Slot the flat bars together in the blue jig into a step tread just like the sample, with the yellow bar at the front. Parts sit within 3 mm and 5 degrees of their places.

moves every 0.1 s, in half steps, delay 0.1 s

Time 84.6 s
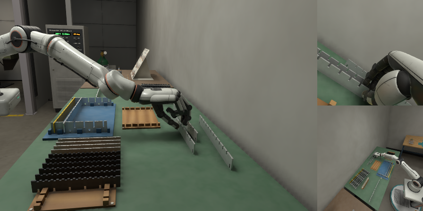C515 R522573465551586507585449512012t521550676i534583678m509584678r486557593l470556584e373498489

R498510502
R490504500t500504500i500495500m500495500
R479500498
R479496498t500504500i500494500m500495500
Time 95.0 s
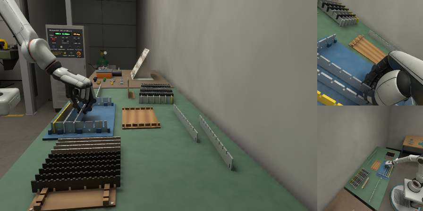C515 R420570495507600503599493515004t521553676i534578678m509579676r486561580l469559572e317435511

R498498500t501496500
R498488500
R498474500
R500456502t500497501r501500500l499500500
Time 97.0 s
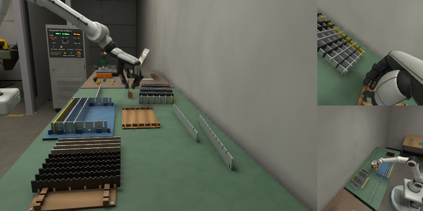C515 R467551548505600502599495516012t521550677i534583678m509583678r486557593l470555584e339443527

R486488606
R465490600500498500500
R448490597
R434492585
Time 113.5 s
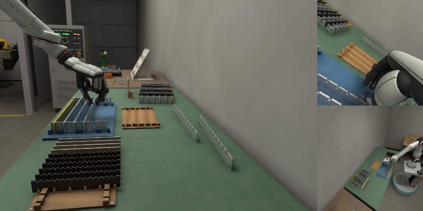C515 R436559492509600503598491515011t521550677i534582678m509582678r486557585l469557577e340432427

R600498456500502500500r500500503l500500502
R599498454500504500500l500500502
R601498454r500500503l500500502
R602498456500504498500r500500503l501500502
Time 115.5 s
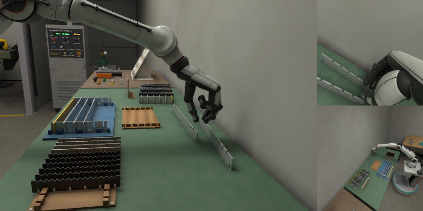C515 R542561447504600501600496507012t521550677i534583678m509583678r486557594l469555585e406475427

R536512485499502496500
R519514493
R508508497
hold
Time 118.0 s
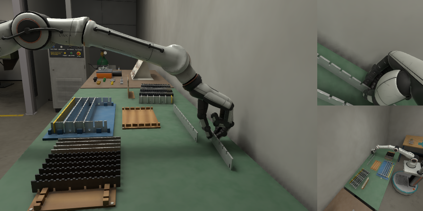C515 R551574443505600500600495506002t521554677i534578678m509578678r486557594l469555585e413492425

Rt501506498i499498499m500497498r500500499l501500499
Rt502514495i499496498m499495497r500500496l501501496
Rt502520493i498494497m499492497
Rt502517494r500500496l501501496
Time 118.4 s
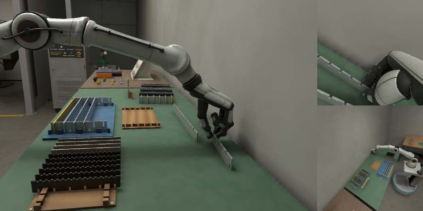C515 R551574443505600500600495506000t521555677i534577678m509577677r486557592l470556583e413492425

Ri498492497m500491496r500500496l501501496
R498496498r500500496
R498484498r500501496l500501497
R494468501m499492496r500501496l500501497
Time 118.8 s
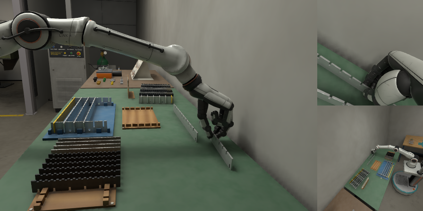C515 R551574443505600500600495506000t521556676i533576678m509576678r486557587l470557578e413492425

R483448507
R466438514t502517494r499501496l500501497
R444446526
R423460534500498500500
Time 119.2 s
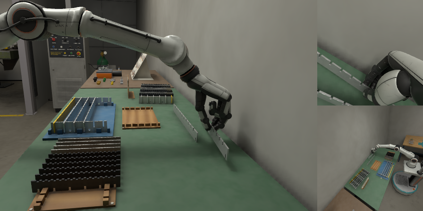C515 R547566444505600500600495506000t521556676i533576678m509576677r486558583l470558575e410483426

R408476543r500502498l500501499
R401482546500498502500
R395488549500496502500
R395490547r499502499
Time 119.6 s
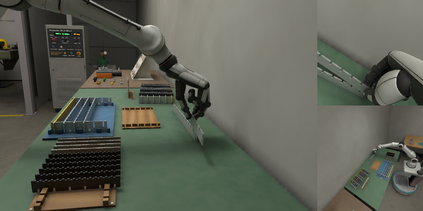C515 R529559453507600501600493507000t521556676i533576678m509576677r486560580l469560573e396462429

R395494549
R395494549501498504500
R393494549501496504500
R395492549
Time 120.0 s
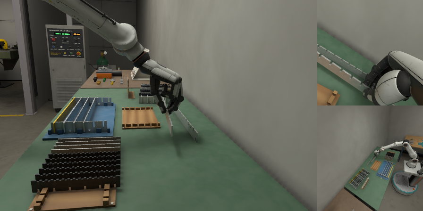C515 R507558464507600501599493509000t521556676i533576678m509576677r485561579l469560573e381448431

R395494549500498502500
R393494549500498502500
R393494549
R395496549499496504500
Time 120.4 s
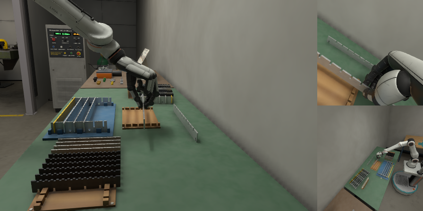C515 R484556475508600502599492511000t521556676i533576678m509576677r485561579l469560573e365440432

R393496549
R395496549500496502500
R393496549
R397496547
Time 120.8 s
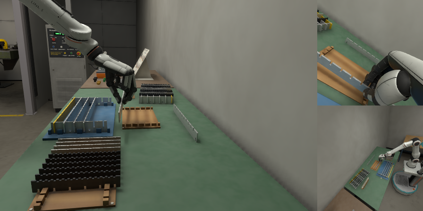C515 R462555485508600502599492513000t521556676i533577678m509576677r485561579l469560573e352435431

R408500543501498504500
R423506536
R445512524500498502500
R470512513500498502500
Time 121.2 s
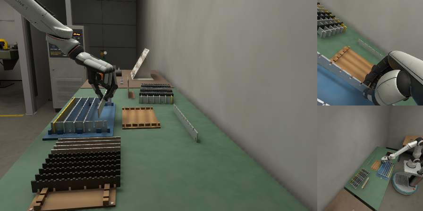C515 R442555495508600502599492514000t521556676i533576678m509576677r485561579l469560573e342432429

R487510506t501516495
hold
hold
hold
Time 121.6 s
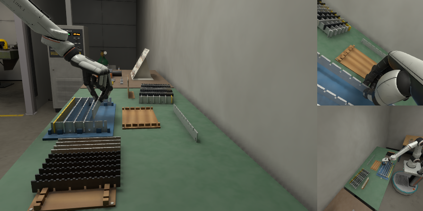C515 R438557497507600502599492515000t521556676i533576678m509576677r485561579l469560573e342432429

hold
hold
R499498496
hold
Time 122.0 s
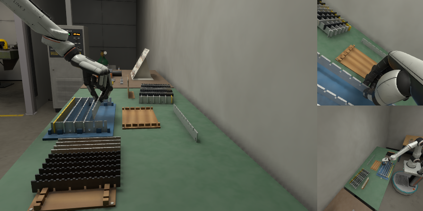C515 R438557497507600502599493515000t521556676i533576678m509576677r485561579l469560573e342432429

R499498496
hold
R500498498
hold
R500500500500498502500
R502502500499494504500
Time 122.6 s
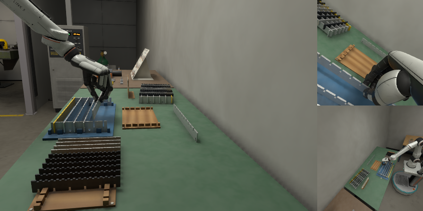C515 R438557497507600502599493515000t521556676i533576678m509576677r485561579l469560573e342432429

R502504500
R502506498500498500500
R500508498
R498510498
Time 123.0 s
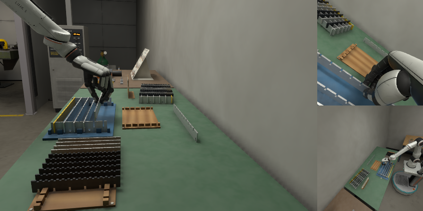C515 R439559497505600502598495518000t521556676i533576678m509576677r485561579l469560573e343433430

R496506499
R493502497
R489500496
R489502496
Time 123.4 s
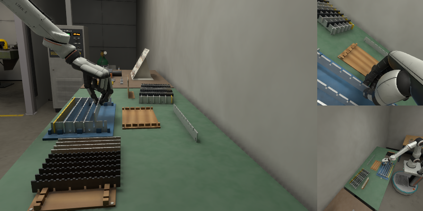C515 R438560497505600502598494518000t521556676i533576678m509576677r485561579l469560573e344433430

R491502495
R491502497
R493504497
R498508498
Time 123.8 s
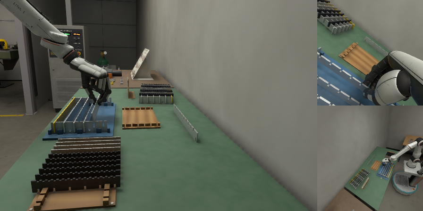C515 R436561496505600502598494518000t521556677i533576678m509576677r485561579l469560573e343433429

R502504500
R506502499
R506500499
R508500499
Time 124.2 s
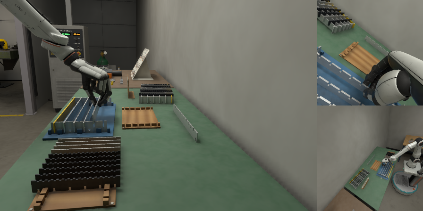C515 R437562496505600502598495518000t521556677i533576678m509576677r485561579l469560573e344433430

R504500499
R498502498
hold
hold
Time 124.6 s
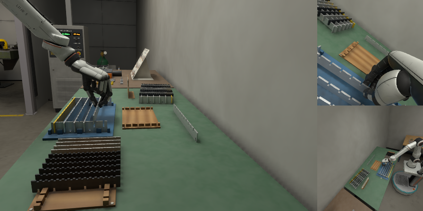C515 R437563497505600502598495518000t521556677i533576678m509576677r485561579l469560573e344433431

hold
R498500498
R498504498
R498508498502500498500
R498508498
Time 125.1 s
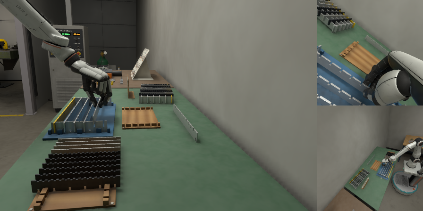C515 R437563497505600502598495518000t521556677i533576678m509576677r485561579l469560573e345433431

R498508498
R498508498
R498506500
R498502502
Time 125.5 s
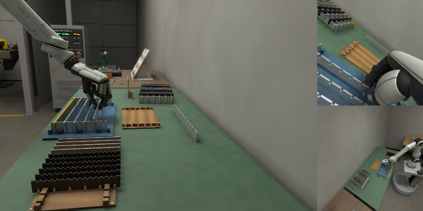C515 R437566497506600502598494518000t521556677i533576678m509576677r485561579l469560573e346434432

R498502502
R498502502
R500500500
R500500498
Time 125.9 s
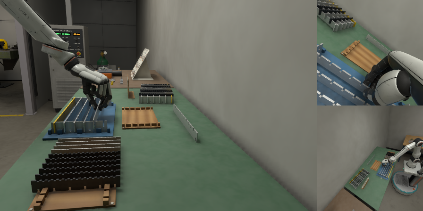C515 R437567498506600502598494518000t521556677i533576678m509576677r485561579l469560573e346434433

R499502496
R501504494
R501504494
R500508498
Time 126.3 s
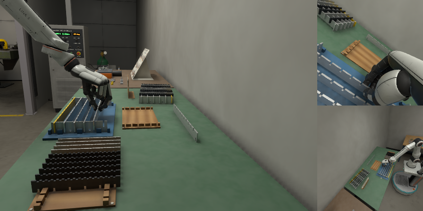C515 R437567497506600502598494518000t521556677i533576678m509576677r485561579l469560573e347434433

R498510500
hold
R498500498
hold
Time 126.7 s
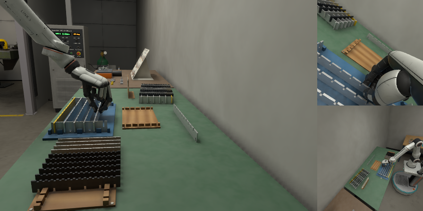C515 R437569497506600502598494518000t521556677i533576678m509576677r485561579l469560573e348434435

hold
R500502498t500511496i499495498m499495498
Rt500503499i500498499m500498499
Rt500499500i500501500m500501500
Rt500499500i500502500m500502500
Rt500498500i500502500m500502500
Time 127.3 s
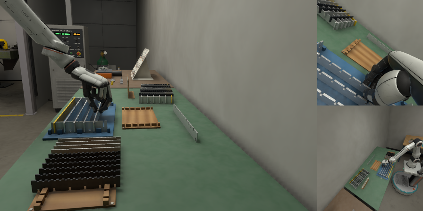C515 R437569497506600502598494518002t521554677i534578678m509577678r485561579l469560573e348434435

Rt500498500i500503500m500502500
Rt500495500i500504500m500504500r500499502l500499502
Rt500496500i500504500m500504500r500498506l501497504
Rt501497500r500498505l501497508
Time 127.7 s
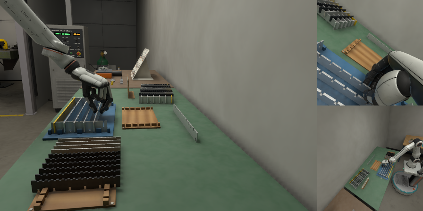C515 R437570497506600502598494518007t521552676i534581678m509581677r485560581l468559574e348435435

R498496498t501497500m500502500r500498508l500499505
R498486498t501496501r500500505l500500504
R500472498r500501505l501500502
R504456497t500496501r500500503l501500502
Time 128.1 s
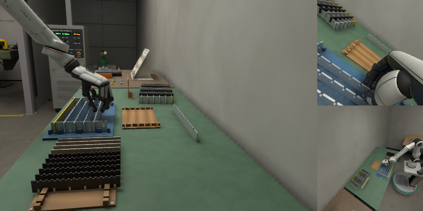C515 R437568497506600502598494518012t522550676i534583678m509583677r486558589l469557581e347434434

R515450495t499500500r500500503l501500502
R546458494t500501500r500499502
R577474490r500499502l500499502
R600490488t500501500l500499501
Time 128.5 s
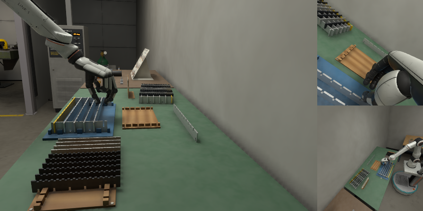C515 R444559497506600502598493518013t521549677i534583678m509583677r486558593l469557583e345433431

R610496489498502500500l501499501
R612500488
R611500486
R613500486
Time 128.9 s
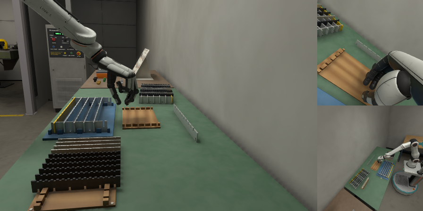C515 R467559495504600501598496517013t521549677i534583678m509583677r486557594l470556584e358438436

R613498486
R613500486
R613500486501502496500
R615500486
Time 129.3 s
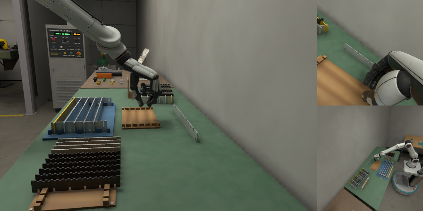C515 R491560492504600501598496517013t521549677i534583678m509583677r486557594l470556584e373446440

R612500488500502498500
R612502488
R607504487
R591506488501502496500
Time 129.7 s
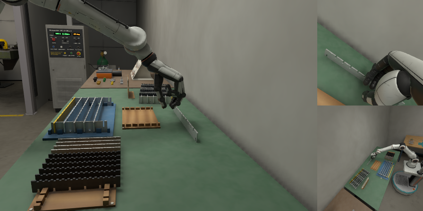C515 R515561490503600500599497516013t521549677i534583678m509583677r486557594l470556584e390459442

R571510489
R544512494
R524512496
R510506498499502496500
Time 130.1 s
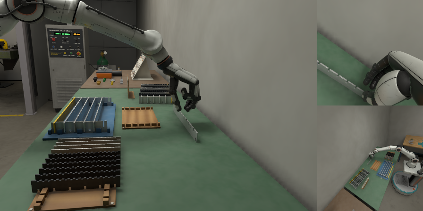C515 R529563488503600501599497516013t521549677i534583678m509583677r486557594l470556584e400472443

hold
hold
hold
R498516498502500498500
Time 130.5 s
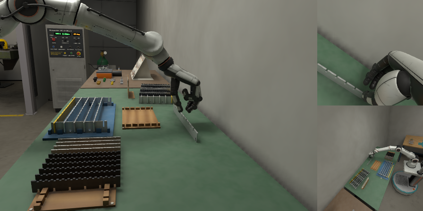C515 R530564488505600500599495515013t521549677i534583678m509583677r486557594l470556584e401474443

R496530499
R496534499
R498524498
R498520498
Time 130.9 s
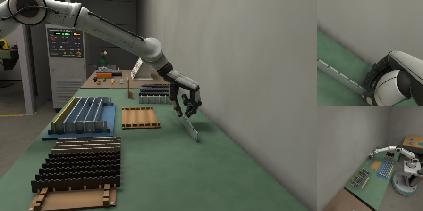C515 R529570488505600501599495515013t521549677i534583678m509583677r486557594l470556584e401475443

R500516498
R500510498
R500506498t500503500i500497500m500498500
R498504498t500506500i500495500m500496500
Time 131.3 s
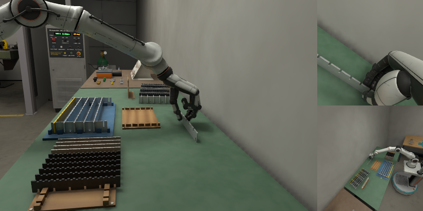C515 R530573488505600501599495515013t521549677i534583678m509583677r486557594l470556584e402476444

Ri500495500
Rt500505500i500495500m500496500
Rt500505500i500495500m500496500
Rt500500499i500499500m500496501
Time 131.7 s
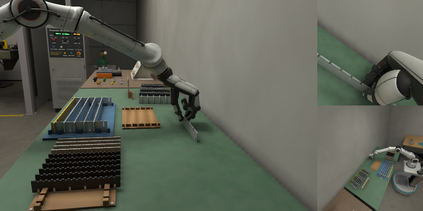C515 R530574488505600501599494515002t521555677i534578678m509579678r486557594l470556584e402476444

Rt500503499i499498499m500500499
Rt501510497i499495498m500498498r500500498l500500499
Rt501517495i498493498m500496497r500500496l500500496
Rt502519494i498491497m499493497r500500496l501501496
